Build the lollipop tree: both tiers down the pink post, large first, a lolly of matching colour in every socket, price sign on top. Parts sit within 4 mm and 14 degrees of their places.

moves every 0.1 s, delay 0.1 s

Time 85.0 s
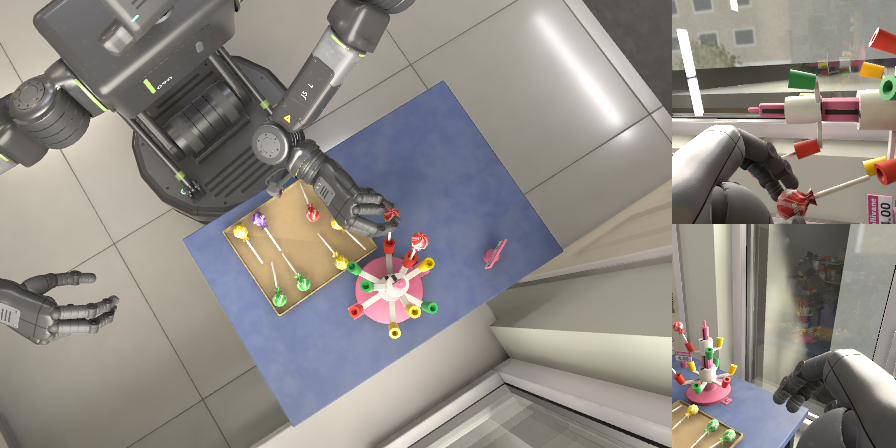C580 R411705259562574526569465436046t515516624i523577626m507578625r490540566l479539560e309726291 L520731294592539491489546588020t515470624i523434625m506435625r490457556l478458551e514678371

L500500500
L501502500
L502503500
L502504500e504507497
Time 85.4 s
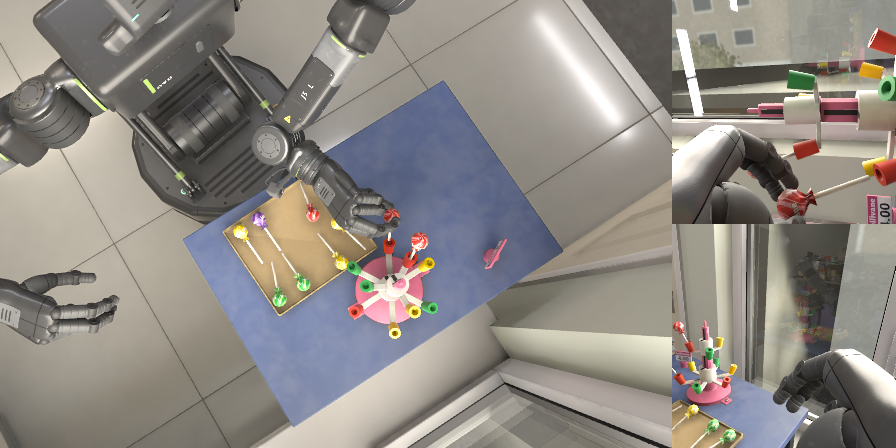C580 R411705259562574526569465436046t515516624i523577626m507578625r490540566l479539560e309726291 L520732293592539491489546588020t515470624i523434625m506435625r490457556l478458551e515678371

L501504500e506510497
L500504499e507512497
L500504499e504510496
L500504499e502507496
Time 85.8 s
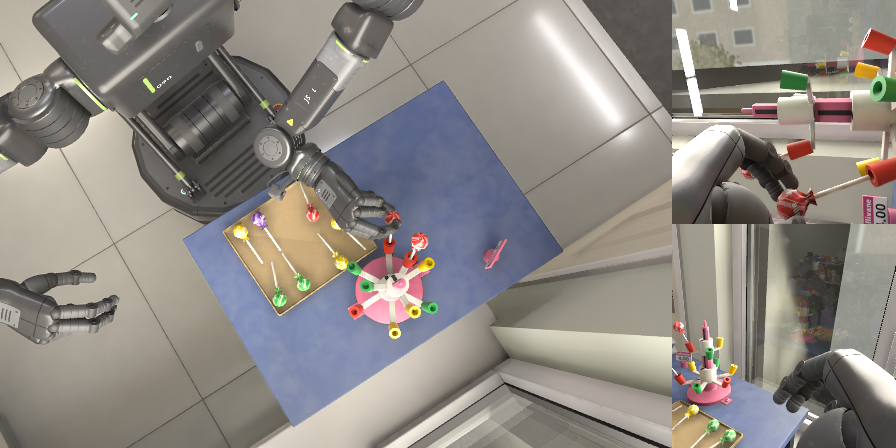C580 R411705259562574526569465436046t515516624i523577626m507578625r490540566l479539560e309726291 L521734293592539491489545588020t515470624i523434625m506435625r490457556l478458551e517683370

L500503500
L500504500
L500504499
L500504499
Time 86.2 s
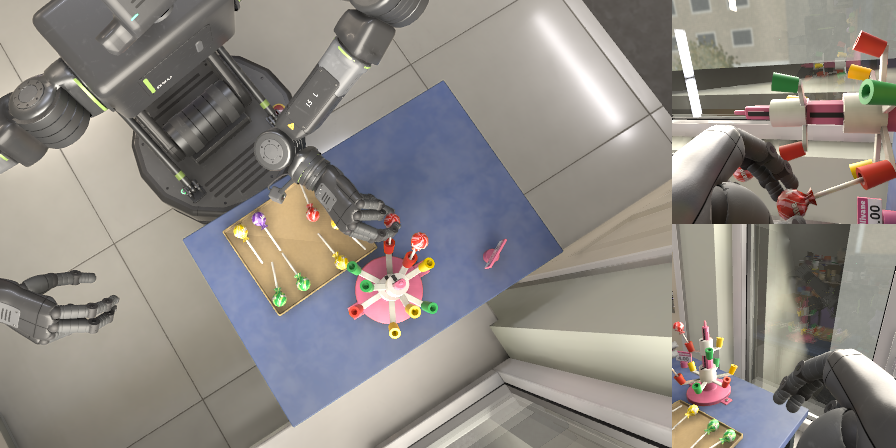C580 R411705259562574526569465436046t515516624i523577626m507578625r490540566l479539560e309726291 L521735292592539491489546588020t515470624i523434625m506435625r490457556l478458551e517684369

L500504499
L501503499e501507496
L501504499e506511498
L501504499e506512498
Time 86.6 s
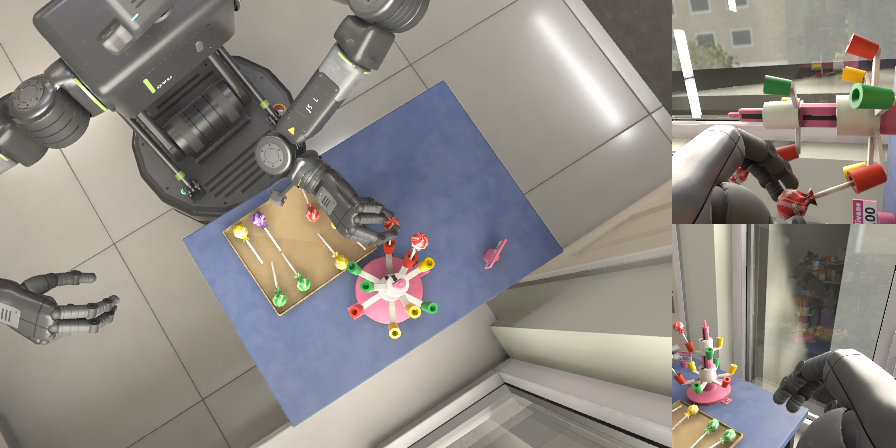C580 R411705259562574526569465436046t515516624i523577626m507578625r490540566l479539560e309726291 L521738291592539491489546588020t515470624i523434625m506435625r490457556l478458551e518687367

L501503500e505509499
hold
hold
hold
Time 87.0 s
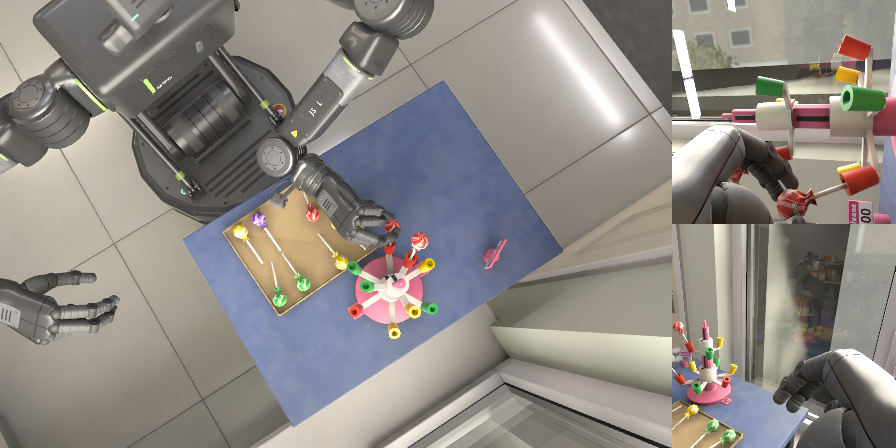C580 R411705259562574526569465436046t515516624i523577626m507578625r490540566l479539560e309726291 L521739290592539491489546588020t515470624i523434625m506435625r490457556l478458551e520689367

Lt502485496m500508497
Lt501488497i499508498m500506498
Lt500496499i500503499m500502499
Lt500500499i500499500m500499500
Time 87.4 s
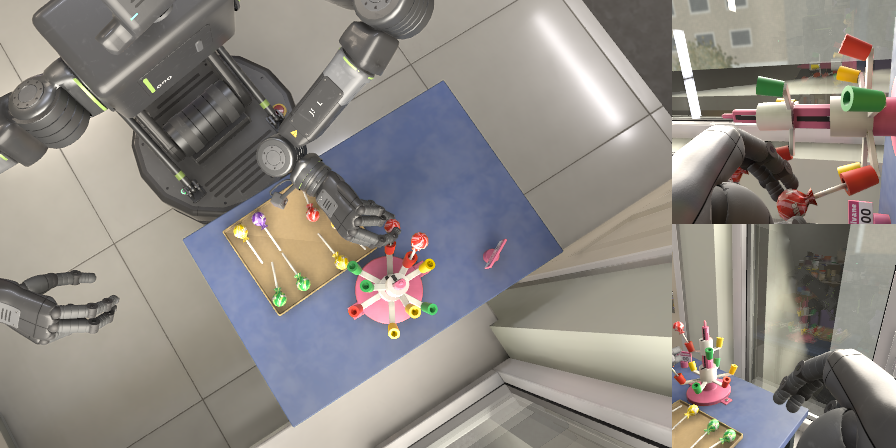C580 R411705259562574526569465436046t515516624i523577626m507578625r490540566l479539560e309726291 L521739290592539491489546588020t515470625i523434625m506436625r490457556l478458551e520689367

Lt500501500i500498500m500498500
Lt500501500i500498500m500498500
Lt500502500i500498500m500498500
Lt500505500i500495500m500495500r500501501l500501501
